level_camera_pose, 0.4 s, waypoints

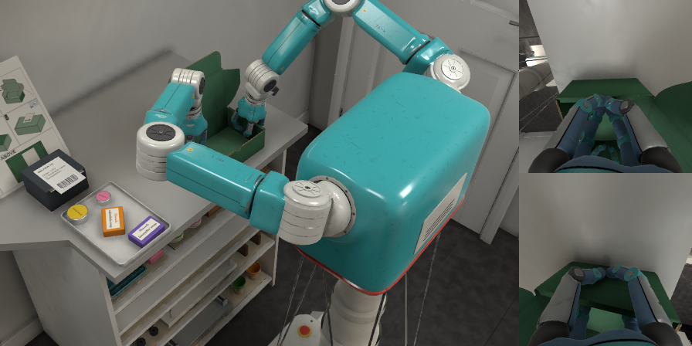R 0 1131 1334, -17 97 17, 4 18 -98, 10, tips 0 -10 122, 10 0 122, 0 14 122, -14 0 122. L -142 1079 1181, 0 100 1, -100 0 -1, 0, tips 0 4 124, 6 0 124, 0 -5 124, -6 0 123. Base. Camera 1164, 2 70 71, 100 -3 0
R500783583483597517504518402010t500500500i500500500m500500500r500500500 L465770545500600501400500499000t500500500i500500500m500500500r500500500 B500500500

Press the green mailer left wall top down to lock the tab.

R500783584483597517504518402000t502524481i465502469m505461462r533502473 L464770546499600502400499498000t500486491i478500486m500521487r519500488
